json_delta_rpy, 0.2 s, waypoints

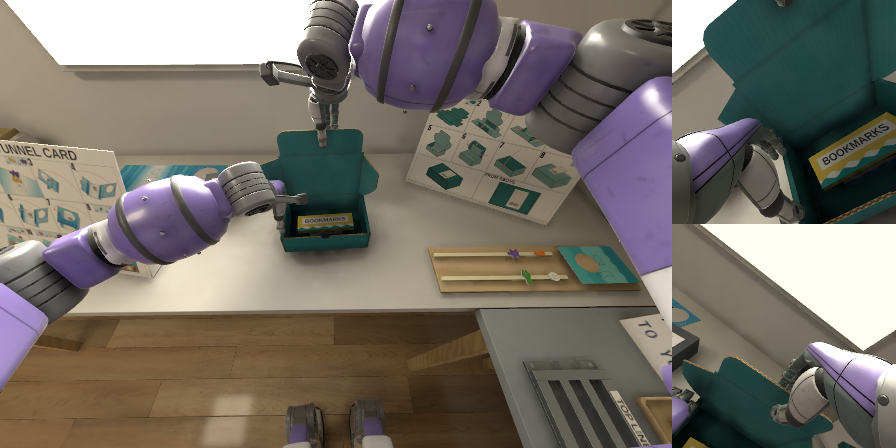R 593 -6 1051, 0 0 -100, 100 0 0, 21, tips 15 29 125, 21 65 125, 4 64 125, -12 63 122. L 516 107 883, 0 -1 -100, -100 -7 0, 70, tips 14 -3 124, 21 -87 125, 4 -89 125, -12 -90 122. Base. Camera 148 -5 1330, 59 -4 -80, -7 -100 0

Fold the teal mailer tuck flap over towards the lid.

{"right": {"position": {"x": 1.8, "y": 0.2, "z": -1.0}, "rotation": {"roll": 0.0, "pitch": 0.1, "yaw": 0.0}, "grip": 0.13, "thumb": {"thumb_x": 0.0, "thumb_y": 5.0, "thumb_z": 0.0}, "index": {"index_x": 0.0, "index_y": -4.9, "index_z": 0.0}, "middle": {"middle_x": 0.0, "middle_y": -5.0, "middle_z": 0.0}, "ring": {"ring_x": 0.0, "ring_y": -6.0, "ring_z": 0.0}}, "left": {"position": {"x": -2.6, "y": 2.2, "z": -15.4}, "rotation": {"roll": 0.4, "pitch": 1.1, "yaw": 0.0}, "grip": 0.72, "thumb": {"thumb_x": 0.9, "thumb_y": -2.1, "thumb_z": 0.8}, "index": {"index_x": 0.3, "index_y": -1.2, "index_z": 0.6}, "middle": {"middle_x": 0.0, "middle_y": -0.2, "middle_z": 0.0}, "ring": {"ring_x": 0.1, "ring_y": 0.6, "ring_z": 0.0}}, "base": {"forward": 0.0, "left": -0.2, "turn_left": 0.0}}
